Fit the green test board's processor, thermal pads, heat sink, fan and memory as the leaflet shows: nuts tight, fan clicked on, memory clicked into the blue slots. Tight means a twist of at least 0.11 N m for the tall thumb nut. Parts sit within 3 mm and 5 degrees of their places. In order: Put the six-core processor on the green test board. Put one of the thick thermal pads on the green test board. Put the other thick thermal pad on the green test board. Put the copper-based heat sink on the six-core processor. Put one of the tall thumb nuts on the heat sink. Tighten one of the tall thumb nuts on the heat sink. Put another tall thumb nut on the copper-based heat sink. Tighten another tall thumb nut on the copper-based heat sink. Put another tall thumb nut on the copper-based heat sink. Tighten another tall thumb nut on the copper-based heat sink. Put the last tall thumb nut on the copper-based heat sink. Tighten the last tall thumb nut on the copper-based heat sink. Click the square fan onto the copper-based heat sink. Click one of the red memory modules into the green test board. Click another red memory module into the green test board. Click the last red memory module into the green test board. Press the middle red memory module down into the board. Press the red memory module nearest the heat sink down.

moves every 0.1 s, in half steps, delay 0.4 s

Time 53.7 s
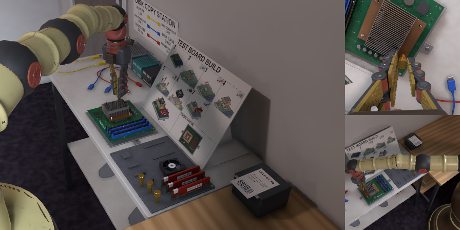C533 R460688573502600499411503546016e440598472

R501494489500628498500
R501494489500626498500
R501494487501626498500e504506499
R501496489501630498500e503512497
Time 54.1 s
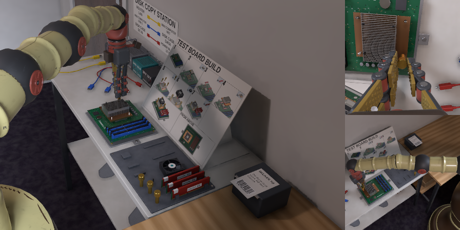C533 R460688573501600498447502585016e441599472

R501496489501632498500
R501496489500632498500
R501496489501630498500
R501496487502630500500
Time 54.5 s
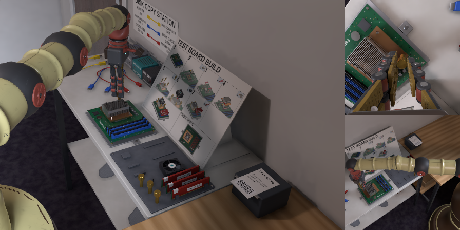C533 R460688574499600497531503595016e442605472

R501496487502632500500
R501496487500632500500
R499496488498630500500
R499496488498630500500
